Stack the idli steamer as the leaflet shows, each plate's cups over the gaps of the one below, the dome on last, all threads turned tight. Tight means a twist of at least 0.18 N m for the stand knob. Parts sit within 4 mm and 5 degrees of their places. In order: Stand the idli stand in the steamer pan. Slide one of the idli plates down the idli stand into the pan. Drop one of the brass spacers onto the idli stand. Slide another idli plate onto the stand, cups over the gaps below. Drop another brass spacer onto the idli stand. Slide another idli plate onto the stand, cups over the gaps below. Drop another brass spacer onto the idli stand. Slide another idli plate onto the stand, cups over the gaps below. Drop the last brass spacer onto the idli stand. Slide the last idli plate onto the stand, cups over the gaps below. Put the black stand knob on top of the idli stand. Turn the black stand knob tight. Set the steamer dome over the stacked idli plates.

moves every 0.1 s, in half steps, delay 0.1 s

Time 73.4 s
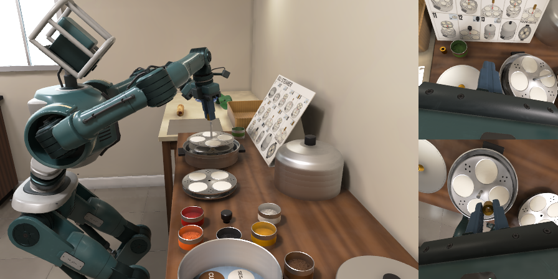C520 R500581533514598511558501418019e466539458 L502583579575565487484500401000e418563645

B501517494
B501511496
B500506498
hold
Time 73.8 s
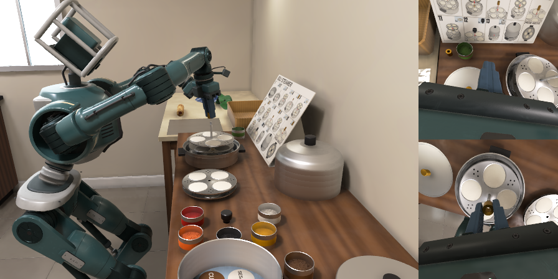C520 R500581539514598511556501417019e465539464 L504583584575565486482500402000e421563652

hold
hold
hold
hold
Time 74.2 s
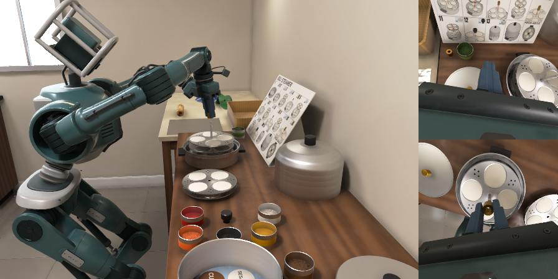C520 R500581539514598511556501417019e465539464 L503583584575565486482500402000e421563652

R502504499
R503508501
R503512501
R503516501
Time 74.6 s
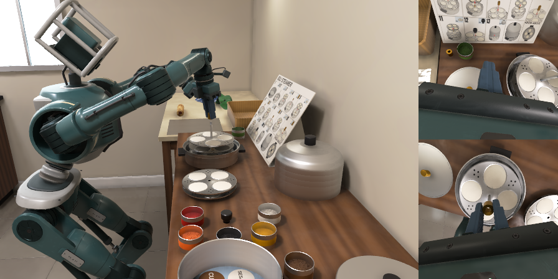C520 R501583539514598511556501417019e465540464 L503583584575565486482500402000e421563652

R503522498
R502530499
R500546500
R500558500
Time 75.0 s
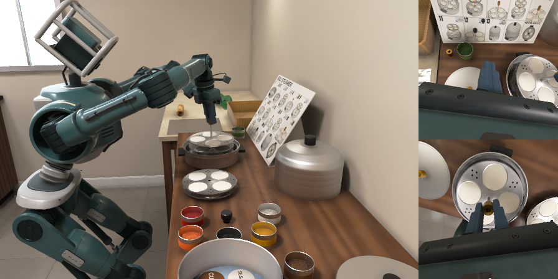C520 R501588539514598511556501417019e466542463 L503583584575565486482500402000e421563652

R500556500
R500548500
R500532500
R500516500500500500512
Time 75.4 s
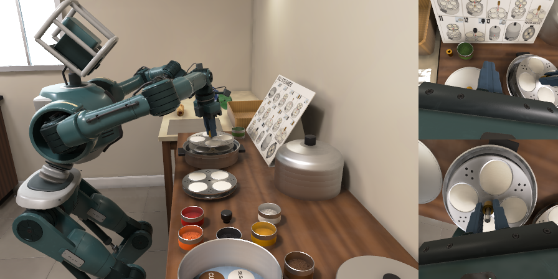C520 R501600539514598511556501417019e469547462 L503583584575565486482500402000e421563652

hold
hold
hold
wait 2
R493494495 L493500488
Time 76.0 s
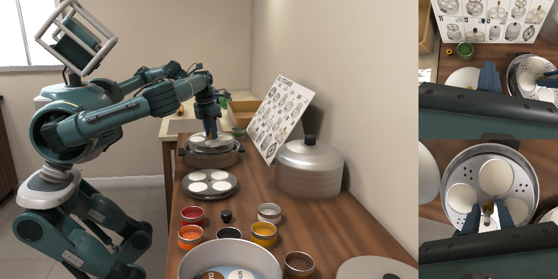C520 R501601539514598511556501417031e469548462 L503583584575565486482500402000e421563652

R484486488 L488500470499498503500
R475476475500502500500 L480500445501498506500
R470472459501504497500 L476502424502496508500
R477484439502510495500 L480502411500496509500
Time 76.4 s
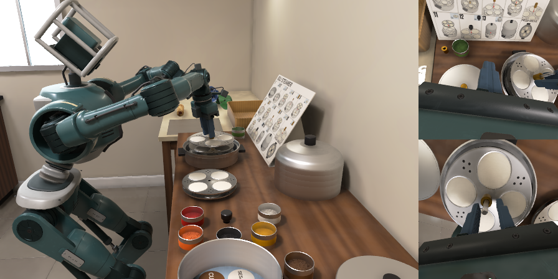C520 R497597535515598511555501416031e467545455 L500583575573567487483500402000e430560647

R489500424502516492490 L486502405501496511500e576460432
R499512409503518489500 L490502400501496511500
R502520402503520489482 L489502403500496509500
R506522400503522489500 L491502402500496509500
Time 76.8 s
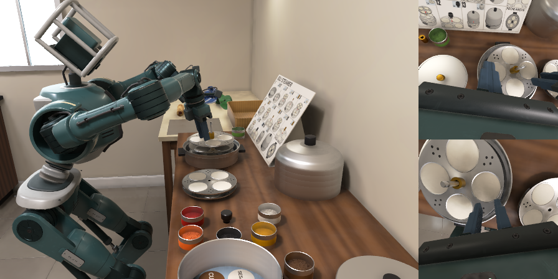C520 R495597517523597511545499411017e461546436 L497584554568572490486499401000e447553630

R506522400503522489488e455512415 L491502402501496511500
R505522399502522487500 L491502402501496511500
R505520399502522487500 L491502402500496509500
R506520400503522489500 L490502405500498509500
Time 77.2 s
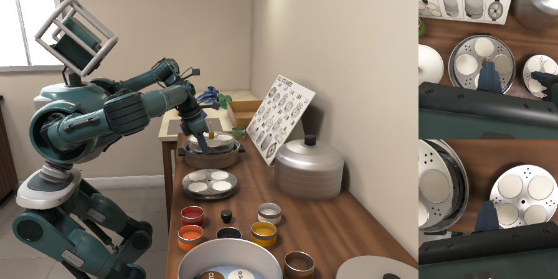C520 R497602495534594509528498404000e450550418 L495584533563578493490499401000e458548608

R506522400503522489500 L492508408500498509500
R505522399504522486500 L499526420500496509500
R505522399502522487500 L506548437500496509500
R506520405503522489500e431534451 L515568453500498509500
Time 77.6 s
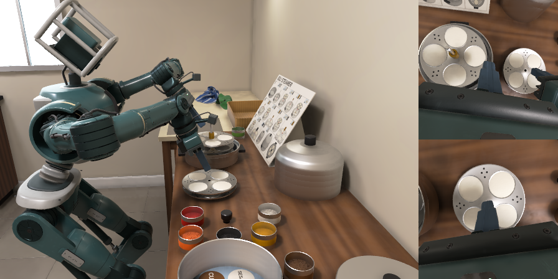C520 R498606475543590505514500401000e439556406 L495587516558581495492500400000e462547593

R505518415503520489500e435528461 L519584464500496509500
R502512435502514492500 L520586470500496509500e511538466
R502508455500510496500 L518582474500498509500
R502504478 L514560481500498504500
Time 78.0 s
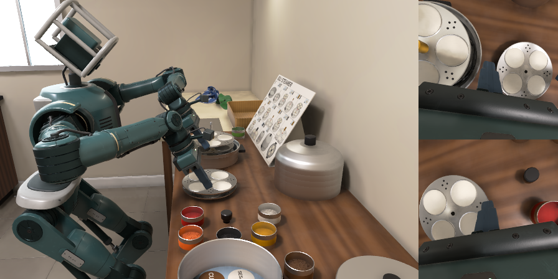C520 R499610455551586501498502400000e424564396 L499606506551586498495500400000e465558581

L509538488499498503500
R500500500500500500500 L503518494
hold
hold
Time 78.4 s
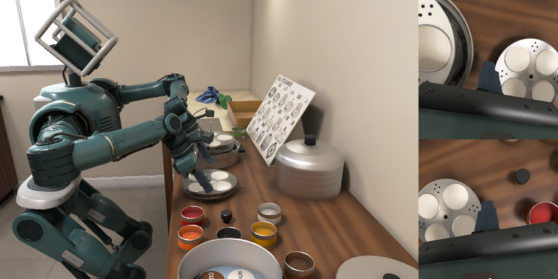C520 R500611453551586500497501400000e424564396 L500614503549587498496500400000e466561579

hold
R498506501 L502506499
R497514504 L502514499503502501500
R499522503 L502520499
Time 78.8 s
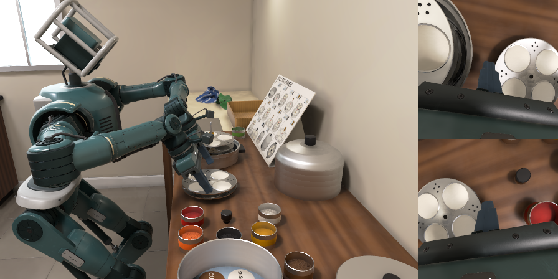C520 R499612454551586500497501400000e424564396 L500615503549587498496500400000e466561579

R499524503 L501522497500500500500
R499520503 L499518498
R501512502 L500512500
R500506500 L500506500
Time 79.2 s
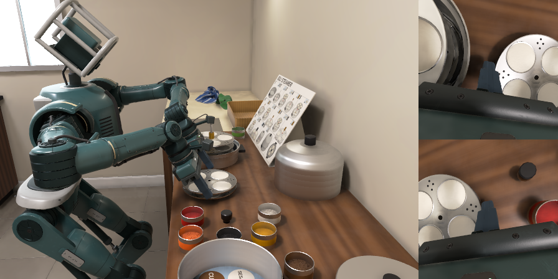C520 R499616454551586500497501400000e424565396 L500619503549587498496501400000e466563578

hold
hold
R500500504 L500502496
R499502507 L500502491
R500502509502500499500 L501502490
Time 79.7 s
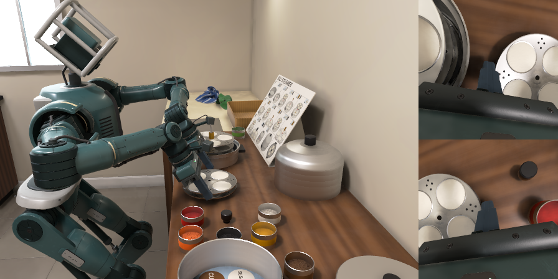C520 R499617455551586500497501400000e425565396 L500619502549587498496500400000e466564577

R500500509 L500500491
R499492507 L499494494
R500482509 L498484497
R501464518 L498464505497500499500
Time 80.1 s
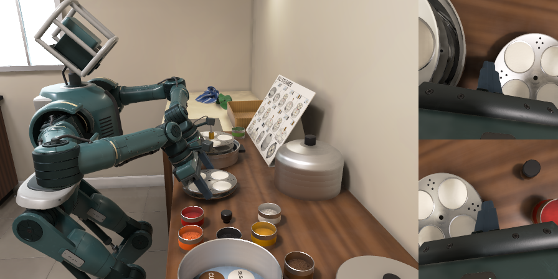C520 R499616456551586499496501400000e426565397 L501619502549587499496501400000e466563576

R501448530500496500500 L498446517
R501434547 L499432535
R503424563502496499500e538452527 L501424550498498501500
R504418569 L500418557
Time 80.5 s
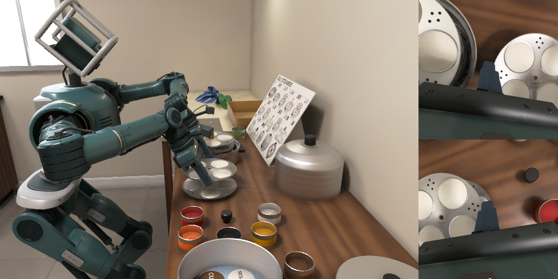C520 R500605462551586499497501400000e432558401 L501607508549587499497501400000e465556585

R503418571502496499500 L498418558
R504420573 L499420560497500499500
R503426574502496499500 L500426562497498499500
R503442583502494499500 L502440570
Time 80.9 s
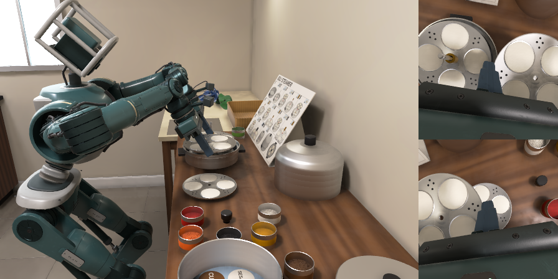C520 R500588476551586500498501400000e441547411 L501590522549587500499501400000e461549597

R505458591e545454564 L503456579
R506478600e546458573 L502478589498498501500
R504492605503496501500e547468579 L502492593
R504498605503494501500e546476582 L502498593
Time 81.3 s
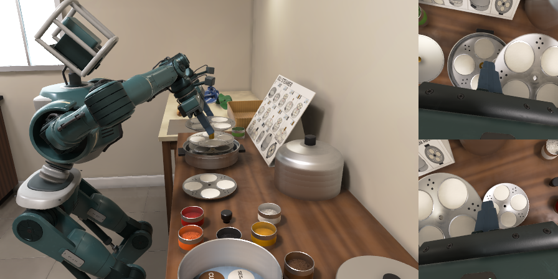C520 R501581495551586501500501400000e451538426 L502583541549587501501501400000e455549615

R505500598e540482579 L501500587499500498500
R503508579e530490561 L500508566499498498500
R501516555 L501516543
R501516530 L500516516
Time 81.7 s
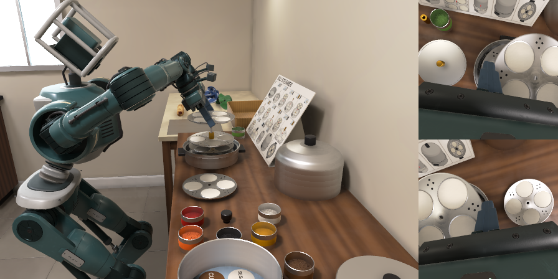C520 R502582513550587502502501400000e458536440 L502584559549587502502501400000e449553627

R499510514 L498510501
R498504508 L500504496
hold
L499500494
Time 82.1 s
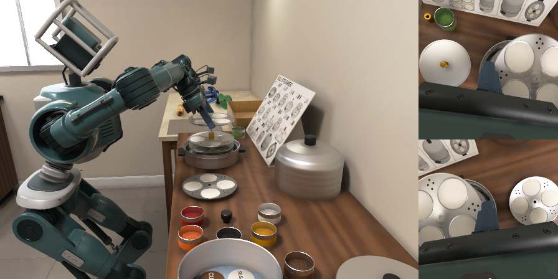C520 R502584515550587502502501400000e458537441 L502586561549587502502501400000e449554628

hold
hold
R499500507
R498500505 L499500494
R498502505 L499502494
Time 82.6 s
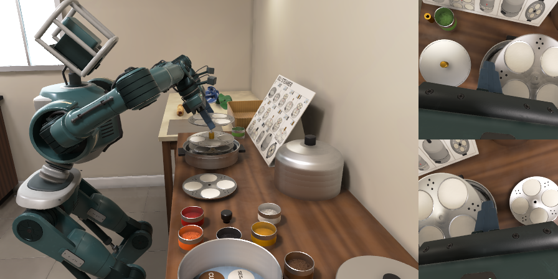C520 R502585515550587502502501400000e459537441 L502587561549587502502501400000e449554628

R497504506 L499506494
R497508506 L499510494
R498512505 L499512494
R498510505502496499500 L499510494
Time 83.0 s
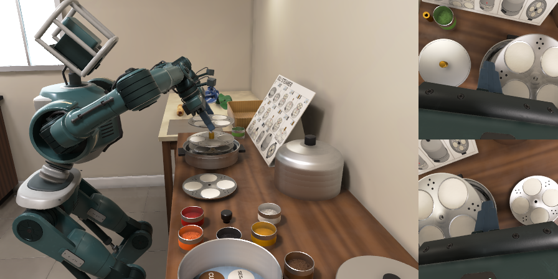C520 R502587515550587502502501400000e459538441 L502589561549587502502501400000e449555629

R498506505 L499506494
L499502494
R499500507
hold
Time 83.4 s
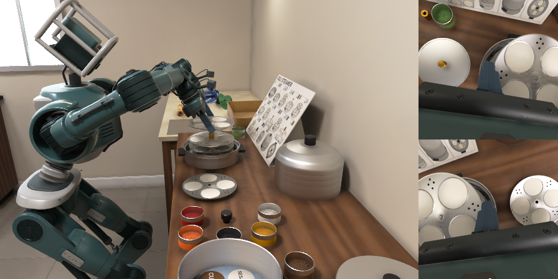C520 R502588515550586502502501400000e459538440 L502590561549587502502501400000e449555629

hold
R498508505 L499506494
R498518505 L499516494
R498526505 L501526493
R498530505 L499532494
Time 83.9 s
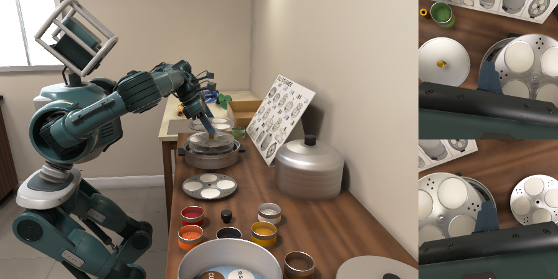C520 R502591515550586502502501400000e460540440 L502593561549587502502501400000e449557629

R498528505 L499528494
R498520505 L499520494
R498510505 L499512494
R498506505 L499506494
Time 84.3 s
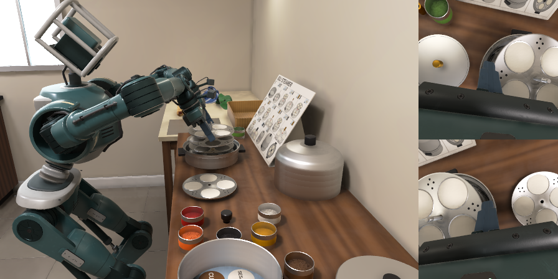C520 R502596515550586502502501400000e461542440 L501598561549587502502501400000e449559630

R499502503 L501500497e497494502
R500500500 L500498500
R498498497 L499498503
R499498494 L499500507
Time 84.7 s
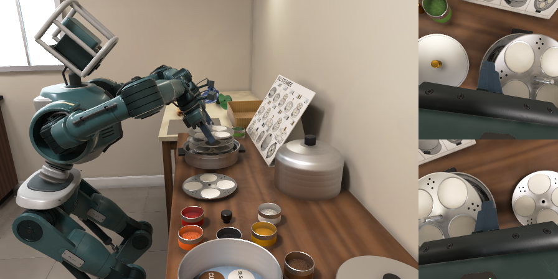C520 R502597515550586503503502400000e461542439 L501599561549587501502500400000e448559630

hold
hold
hold
R501490497 L499490503
